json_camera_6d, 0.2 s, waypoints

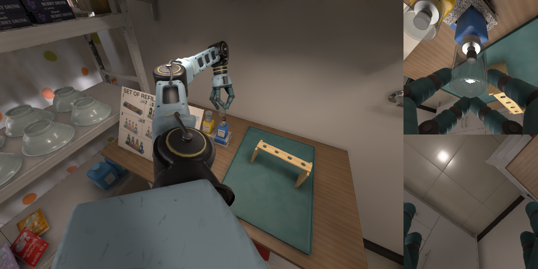R 513 293 61, 0 71 70, -22 -69 69, 112, tips 19 -66 131, 19 66 131, -19 66 131, -19 -66 131. L 102 -130 695, 16 94 29, 94 -24 24, 32, tips 18 22 130, 19 -26 131, -19 -5 131, -19 5 131. Base. Head 77 45. Camera 606, 0 -71 -70
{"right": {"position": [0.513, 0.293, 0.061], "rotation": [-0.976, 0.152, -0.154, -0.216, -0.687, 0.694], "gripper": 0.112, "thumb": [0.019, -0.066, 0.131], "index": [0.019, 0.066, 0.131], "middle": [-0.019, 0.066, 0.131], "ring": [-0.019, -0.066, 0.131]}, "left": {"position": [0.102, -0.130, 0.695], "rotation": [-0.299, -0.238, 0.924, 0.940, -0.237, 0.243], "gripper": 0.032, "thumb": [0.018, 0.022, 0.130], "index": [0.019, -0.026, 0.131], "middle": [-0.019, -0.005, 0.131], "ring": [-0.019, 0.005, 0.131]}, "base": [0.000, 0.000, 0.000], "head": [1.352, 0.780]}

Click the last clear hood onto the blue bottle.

{"right": {"position": [0.513, 0.293, 0.061], "rotation": [-0.976, 0.152, -0.154, -0.216, -0.686, 0.695], "gripper": 0.112, "thumb": [0.019, -0.066, 0.131], "index": [0.019, 0.066, 0.131], "middle": [-0.019, 0.066, 0.131], "ring": [-0.019, -0.066, 0.131]}, "left": {"position": [0.108, -0.121, 0.688], "rotation": [-0.304, -0.247, 0.920, 0.940, -0.233, 0.248], "gripper": 0.017, "thumb": [0.018, 0.005, 0.124], "index": [0.019, 0.003, 0.119], "middle": [-0.019, 0.023, 0.113], "ring": [-0.019, -0.024, 0.112]}, "base": [0.000, 0.000, 0.000], "head": [1.353, 0.780]}
